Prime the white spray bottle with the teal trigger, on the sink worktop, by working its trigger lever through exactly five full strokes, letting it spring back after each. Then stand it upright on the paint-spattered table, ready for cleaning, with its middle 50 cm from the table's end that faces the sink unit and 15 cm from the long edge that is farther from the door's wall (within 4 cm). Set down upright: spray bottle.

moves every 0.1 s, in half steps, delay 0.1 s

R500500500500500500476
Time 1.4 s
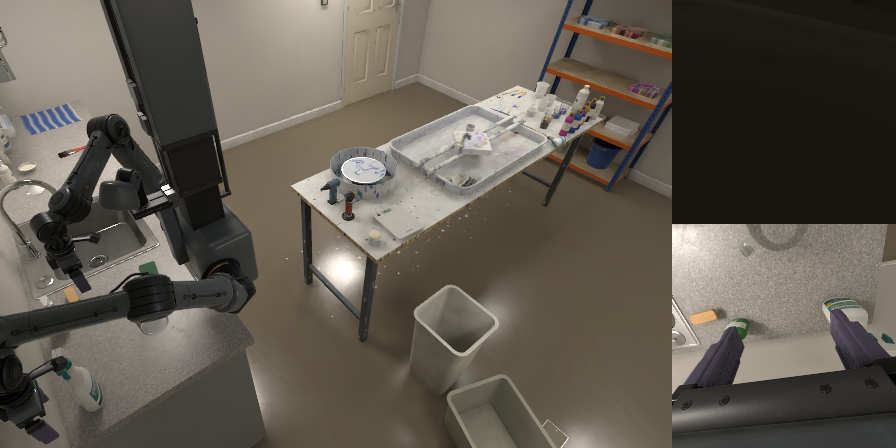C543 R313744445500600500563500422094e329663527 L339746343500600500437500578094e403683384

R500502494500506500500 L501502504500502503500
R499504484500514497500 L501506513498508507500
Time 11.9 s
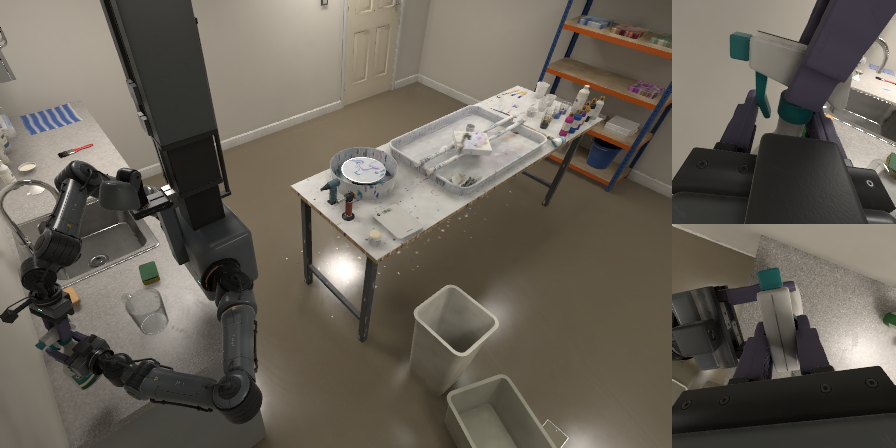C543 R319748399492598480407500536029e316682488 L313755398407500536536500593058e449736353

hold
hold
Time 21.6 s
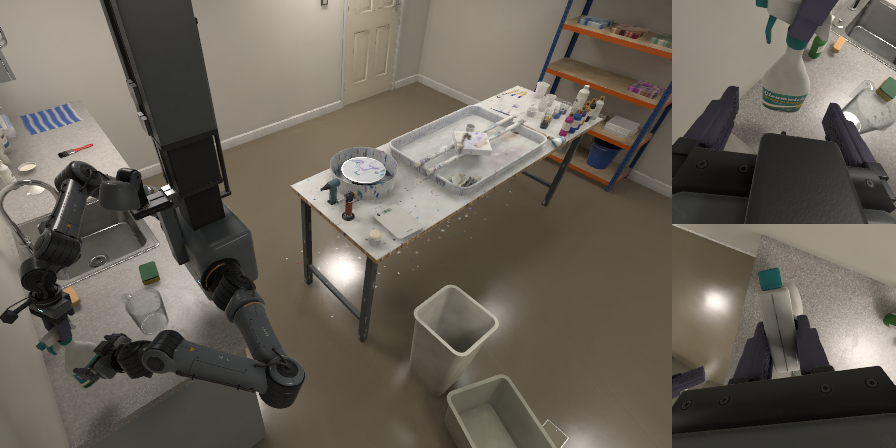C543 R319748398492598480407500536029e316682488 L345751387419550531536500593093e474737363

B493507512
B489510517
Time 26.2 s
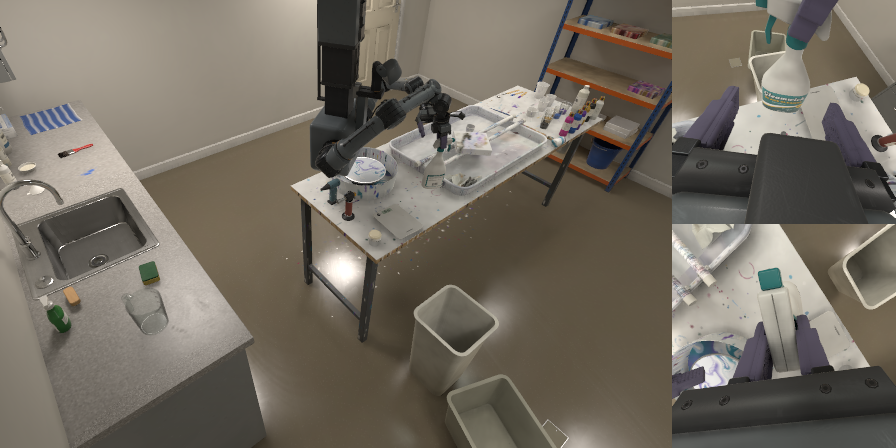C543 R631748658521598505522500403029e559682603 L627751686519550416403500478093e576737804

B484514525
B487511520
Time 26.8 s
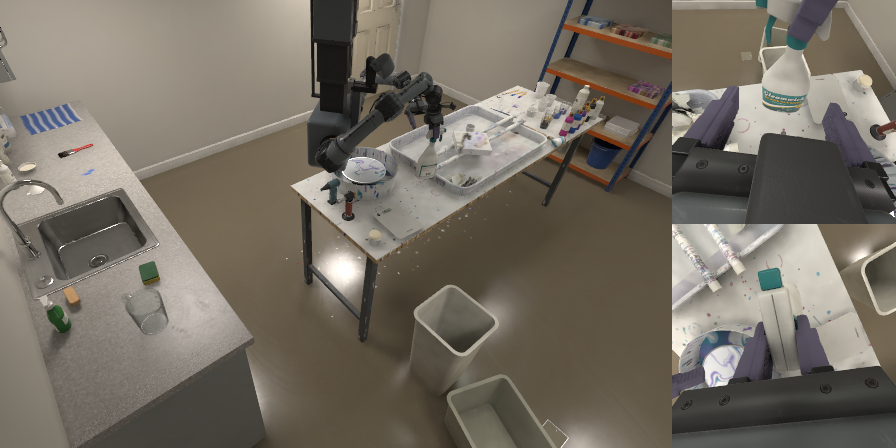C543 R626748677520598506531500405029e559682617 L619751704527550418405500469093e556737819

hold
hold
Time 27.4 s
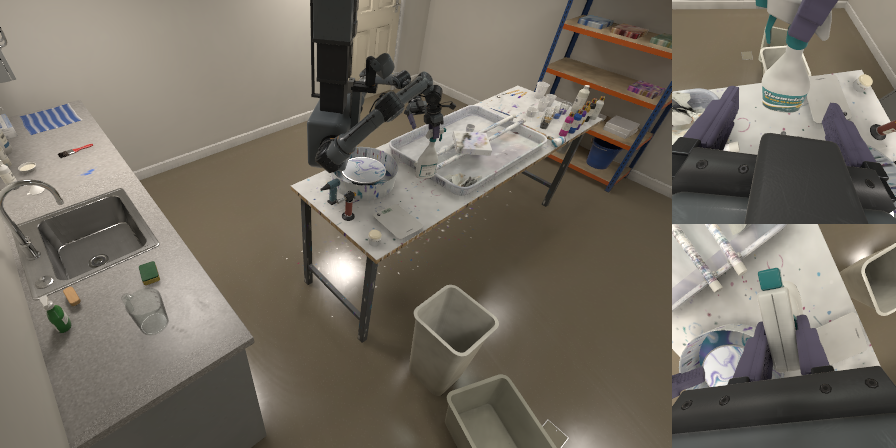C543 R627748677520598506531500405029e559682618 L619751704527550418405500469093e556737819

R509560486
R510566485
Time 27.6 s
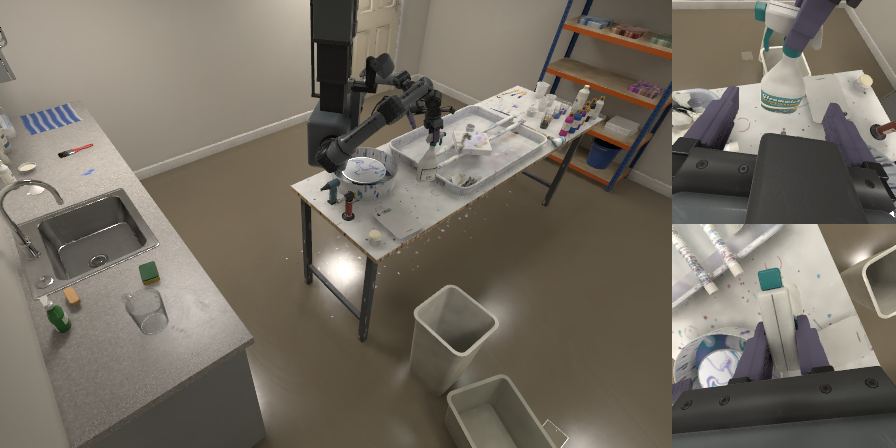C543 R628755675521598507531500405029e561684616 L619751704527550418405500469093e556737819

R512568486
R512562486
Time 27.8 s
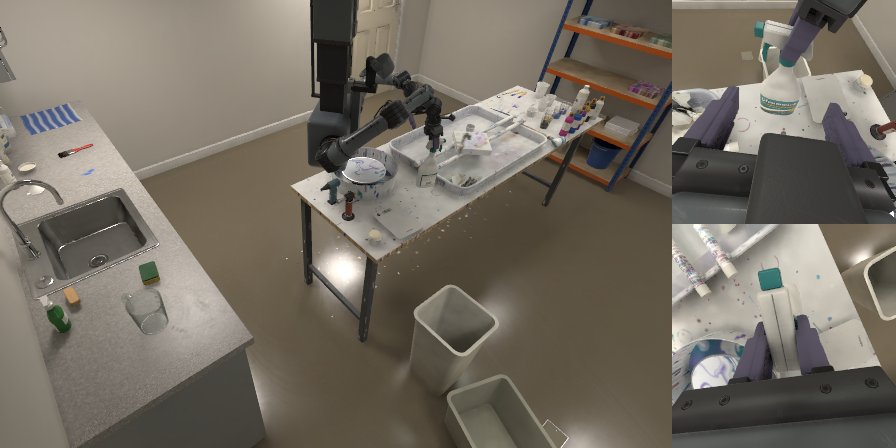C543 R629763674521598507531500405029e564687613 L619751704527550418405500469093e556737819

R510556487
R507550487
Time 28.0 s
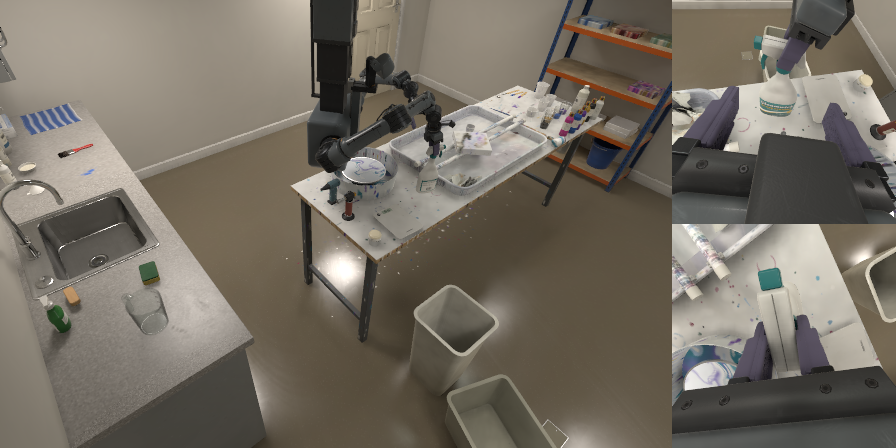C543 R630770672521598507531500405029e567691611 L619751704527550418405500469093e556737819

R504546490
R504542493
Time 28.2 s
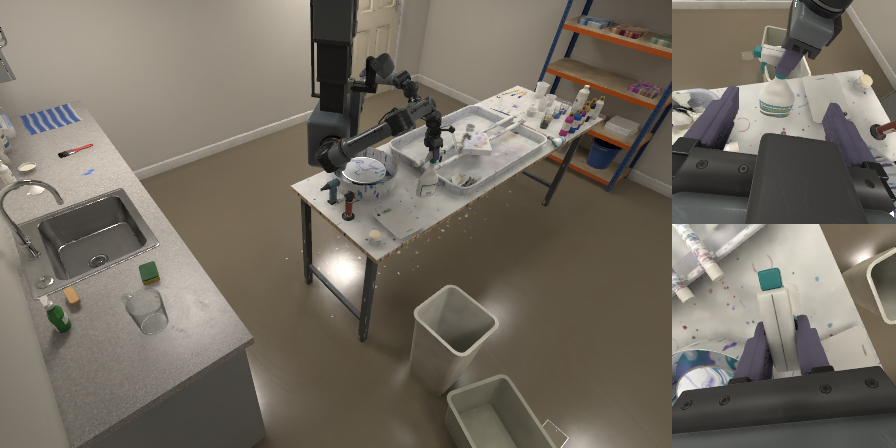C543 R631776671521598507531500405029e569694610 L619751704527550418405500469093e556737819

R504538496
R503532497
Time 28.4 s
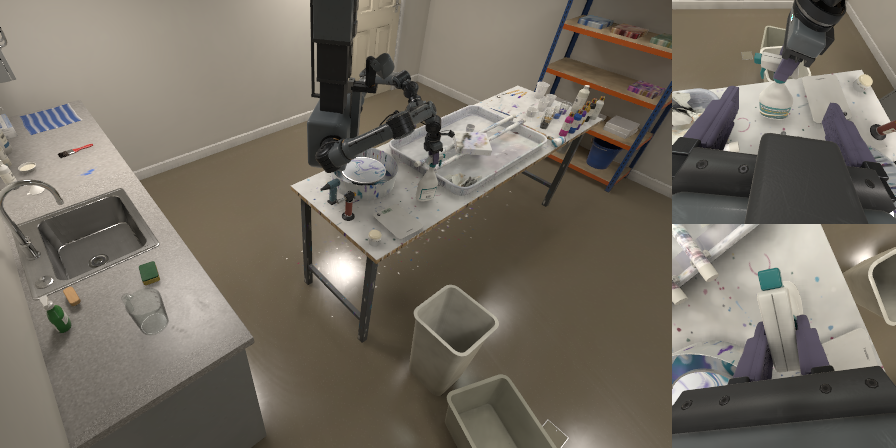C543 R631782670521598506531500405029e571697609 L619751704527550418405500469093e556737819

R500524500
R500520500
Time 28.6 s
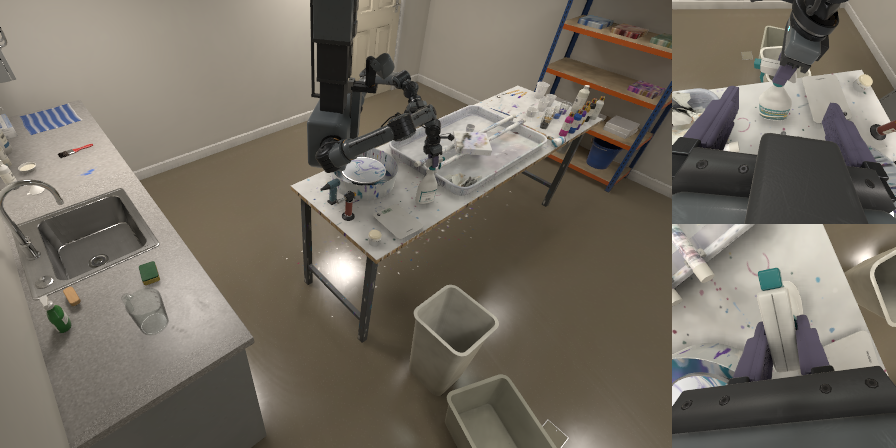C543 R632786670521598507531500405029e572699608 L619751704527550418405500469093e556737819

R500516500
R500512500e503502503
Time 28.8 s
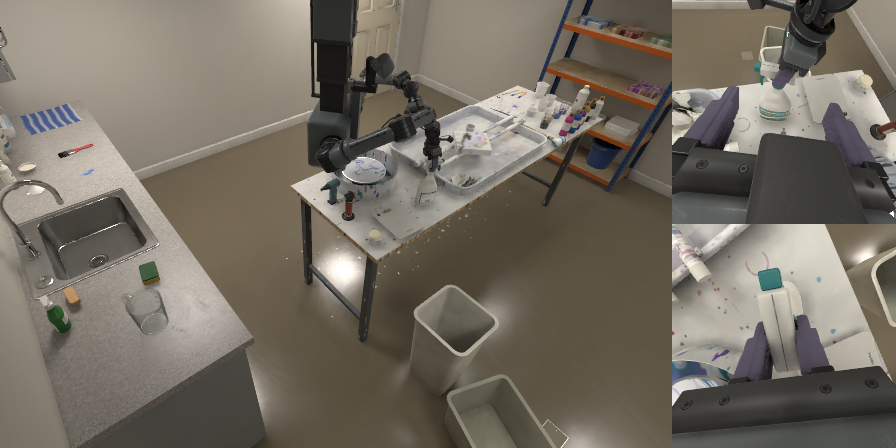C543 R632787670520598507531500405029e573700608 L619751704527550418405500469093e556737819

R499514499e503504503
Re503506503
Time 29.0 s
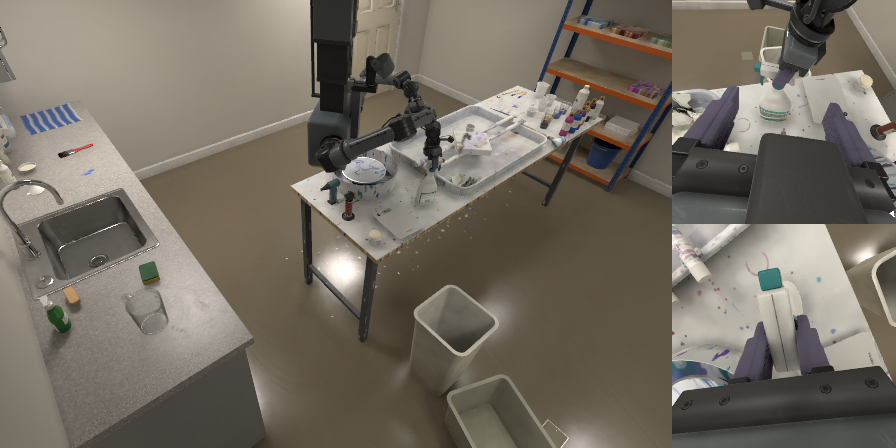C543 R632787670520598507531500405029e573700608 L620751704527550418405500469093e556737819

hold
hold
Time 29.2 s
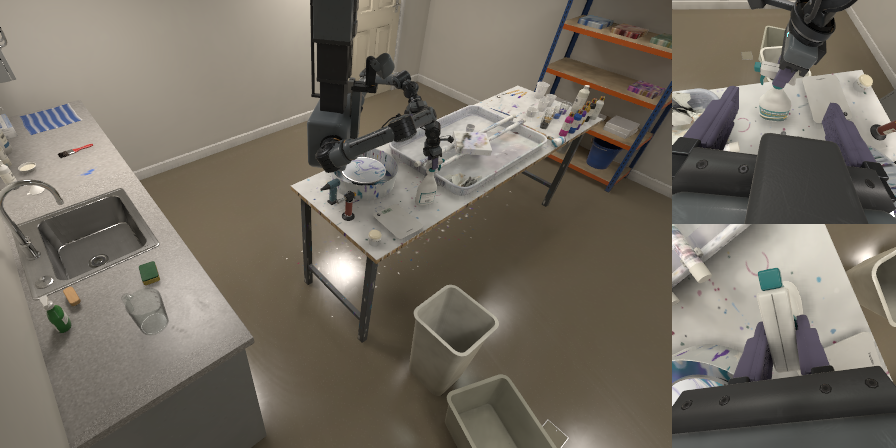C543 R632787670520598507531500405029e573700608 L619751704527550418405500469093e556737819

R500518500499500501537
hold
hold
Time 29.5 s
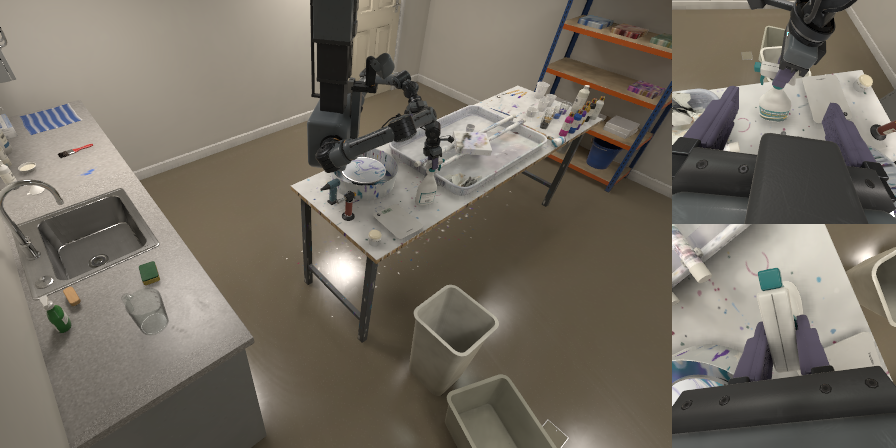C543 R632787670520598507531500405029e573700609 L620751704527550418405500469093e556737819

R497516500500500500500
hold
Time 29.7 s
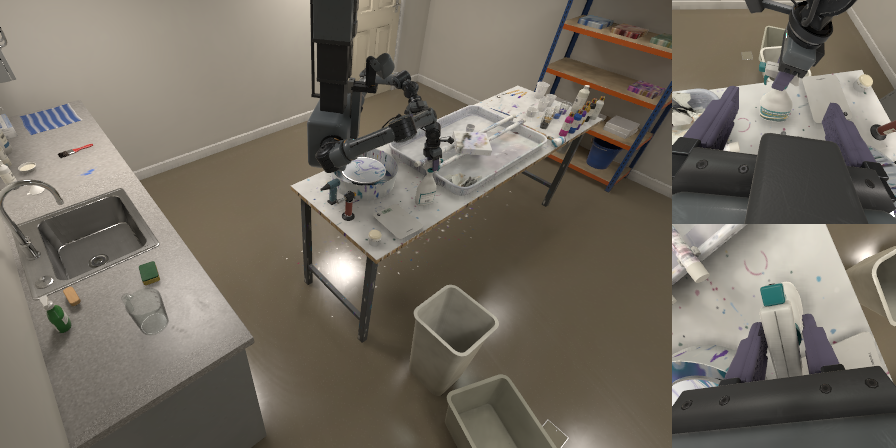C543 R632789670519598506531500405047e574701609 L619751704527550418405500469093e556737819

hold
hold
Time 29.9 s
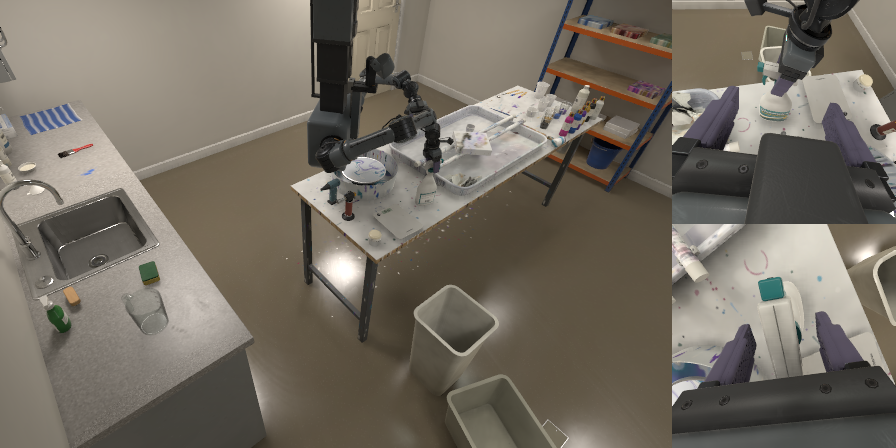C543 R632790670520598506531500405066e574701609 L619751704527550418405500469093e556737819

hold
R497480500500500500529
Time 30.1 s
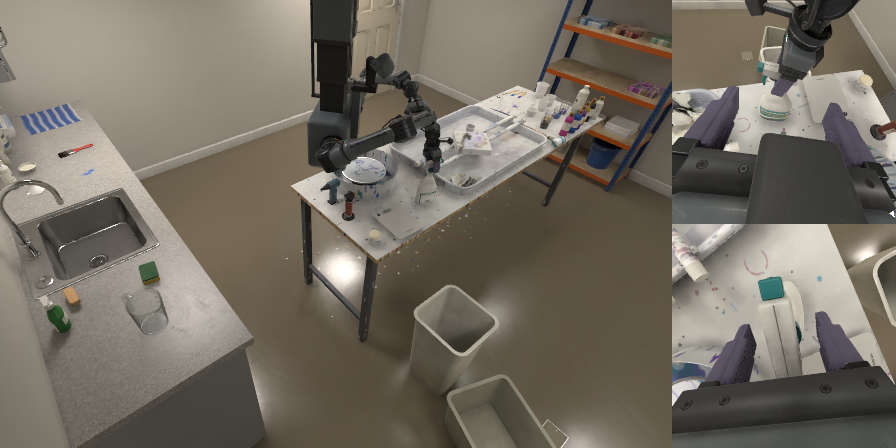C543 R632790670520598506531500405066e574701609 L619751704527550418405500469093e556737819

R496456499
R492436497
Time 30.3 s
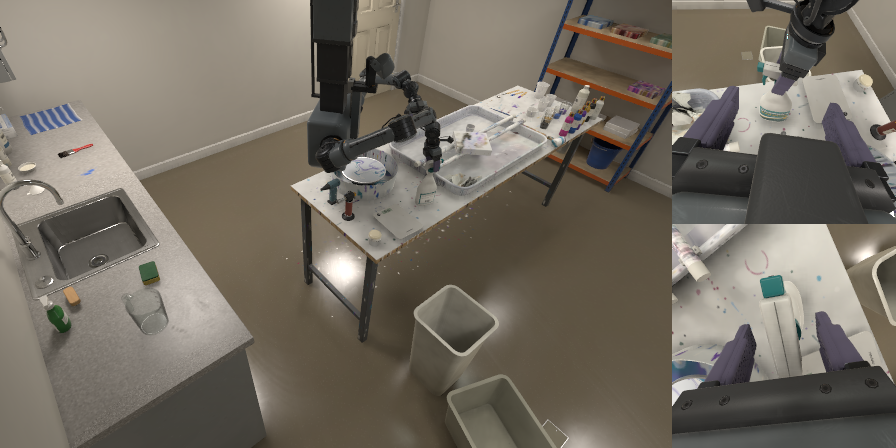C543 R631787670520598507531500405066e573700608 L619751704527550418405500469093e556737819

R489424497
R489422497e469458499
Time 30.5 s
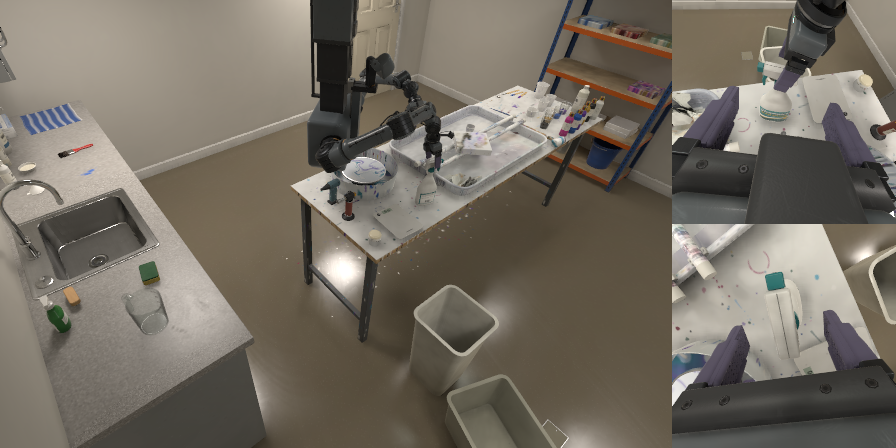C543 R630779670520598507531500405088e571697608 L619751704527550418405500469093e556737819

R492428497500500500500e469460502
R493442498
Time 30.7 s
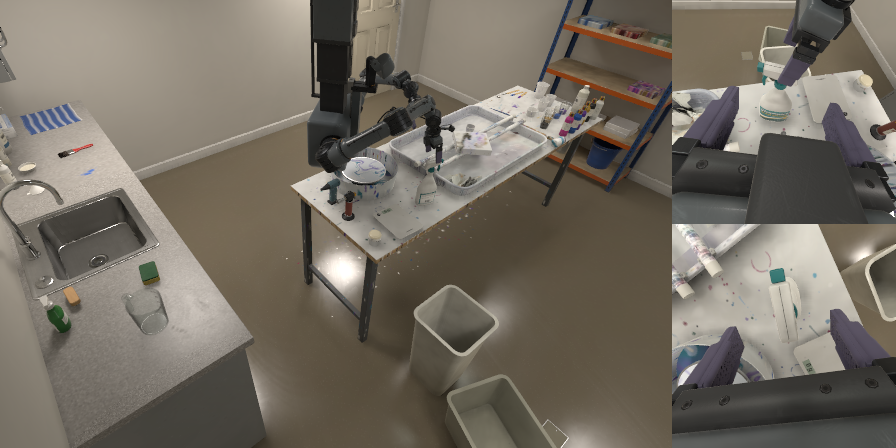C543 R629770669520598507531500405094e568692608 L619751704527550418405500469093e556737819

R494460497
R496480499500500500500
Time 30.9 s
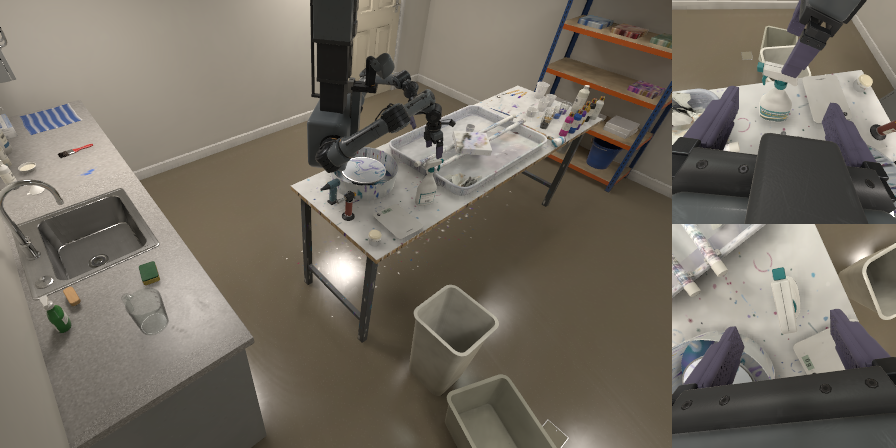C543 R628764669520598507531500405094e564688608 L619751704527550418405500469093e556737819

hold
R500500500
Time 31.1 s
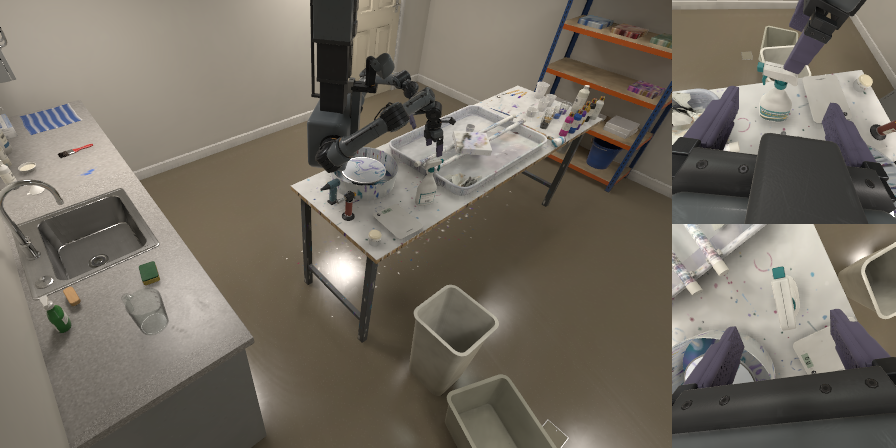C543 R628763669520598507531500405094e564688608 L619751704527550418405500469093e556737819

hold
hold
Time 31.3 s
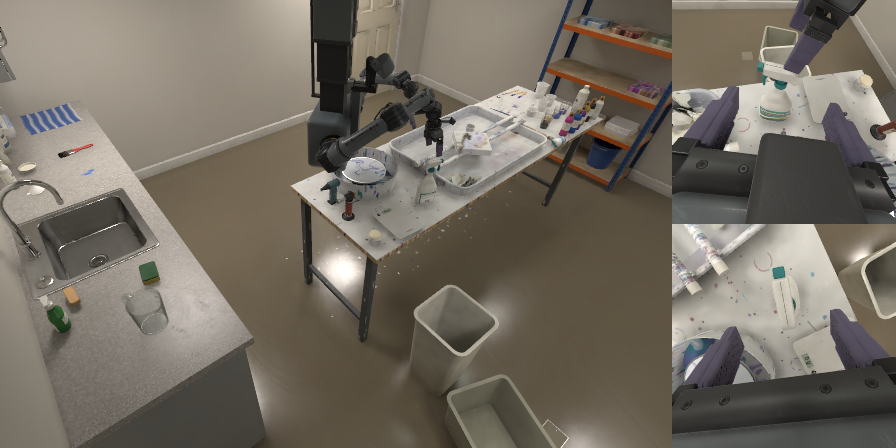C543 R628763669520598507531500405094e564688608 L619751704527550418405500469093e556737819

hold
hold
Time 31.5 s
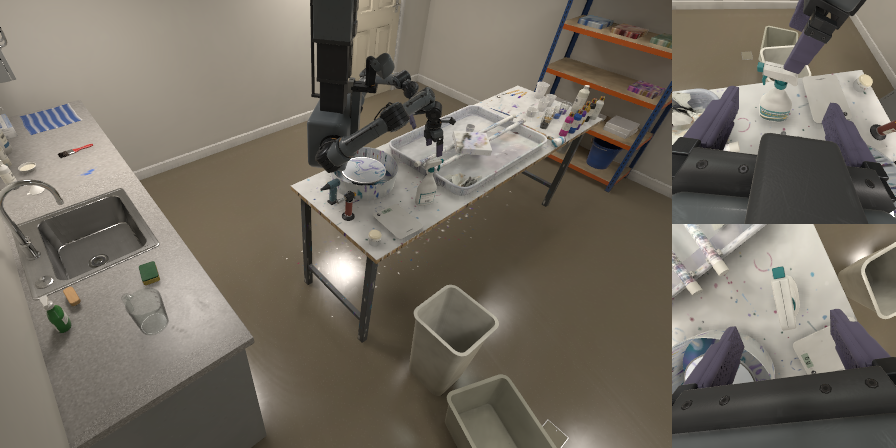C543 R628763669520598507531500405094e564688608 L619751704527550418405500469093e556737819

hold
hold
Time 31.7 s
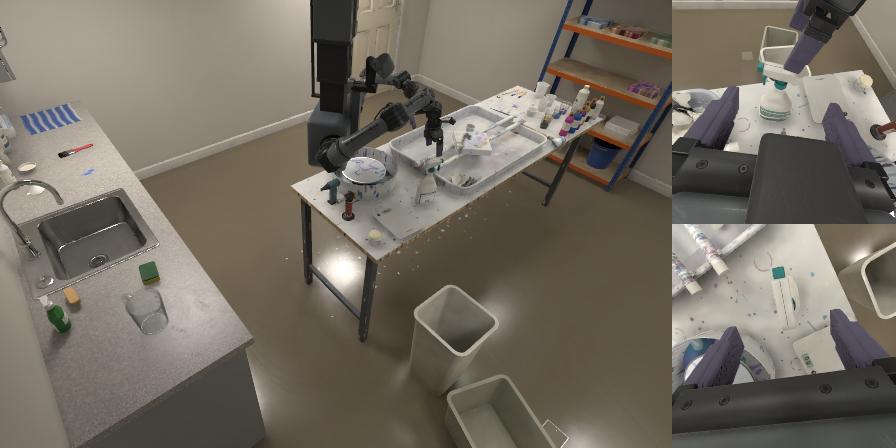C543 R628763669520598507531500405094e564688608 L619751704527550418405500469093e556737819

done
